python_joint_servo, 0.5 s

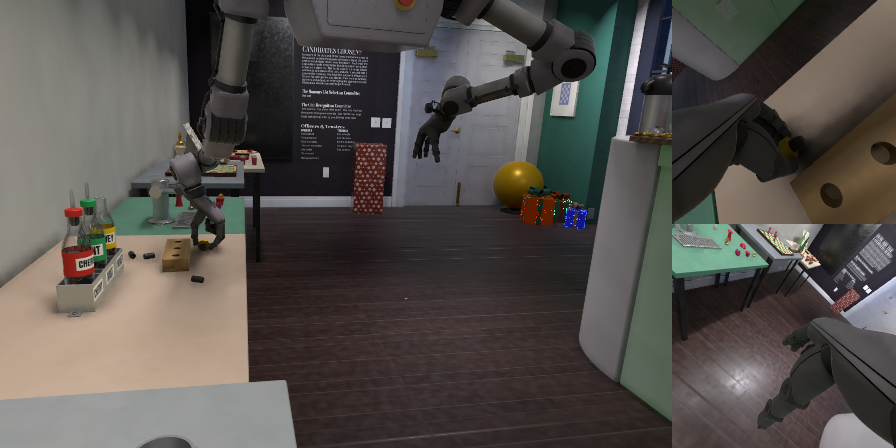R joints -44 62 132 11 -46 54, 336 -388 1040, 0 0 -100, 100 0 0, 96, tips 15 -12 123, 26 105 124, 5 106 125, -16 106 122, -40 102 103. L joints 19 5 54 26 -81 -112, 427 284 782, 6 25 -97, 24 94 26, 27, tips 15 -25 124, 22 -68 125, 5 -64 125, -11 -40 66, -27 -38 59. Torso joints 631. Base. Camera -987 422 1188, 91 -35 -24, -35 -93 3
right.servo_j([-0.765, 1.089, 2.297, 0.197, -0.811, 0.947])
right.gripper.move(0.096)
right.move_thumb(0.015, -0.012, 0.123)
right.move_index(0.026, 0.105, 0.124)
right.move_middle(0.005, 0.106, 0.125)
right.move_ring(-0.016, 0.106, 0.122)
right.move_little(-0.040, 0.102, 0.103)
left.servo_j([0.324, 0.088, 0.948, 0.461, -1.408, -1.962])
left.gripper.move(0.027)
left.move_thumb(0.015, -0.025, 0.124)
left.move_index(0.022, -0.068, 0.125)
left.move_middle(0.005, -0.064, 0.125)
left.move_ring(-0.011, -0.040, 0.066)
left.move_little(-0.027, -0.038, 0.059)
torso.move(0.631)
base.move(0.000, 0.000, 0.000)

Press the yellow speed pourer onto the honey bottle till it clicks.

left.gripper.move(0.005)
left.move_thumb(0.020, -0.071, 0.102)
left.move_index(0.020, -0.040, 0.115)
left.move_middle(0.005, -0.046, 0.116)
left.move_ring(-0.011, -0.040, 0.060)
left.move_little(-0.027, -0.038, 0.055)
